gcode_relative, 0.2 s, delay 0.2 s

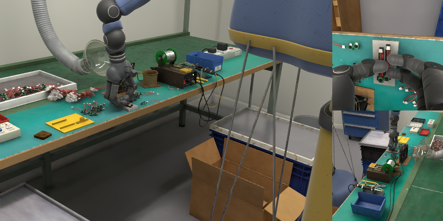R 734 -5 21, 0 -16 -99, -4 99 -16, 0, tips 0 -11 158, 15 9 160, -15 8 160. Camera -361 928 574, 63 -68 -37, -72 -69 4

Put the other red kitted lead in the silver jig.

G91 G1 X0.0 Y0.0 Z0.0 A0.0 B0.0 C0.0 S2.4
M100 (thumb) 0.0 -3.6 0.1
M100 (index) 0.0 3.0 0.0
M100 (middle) 0.0 3.9 0.2
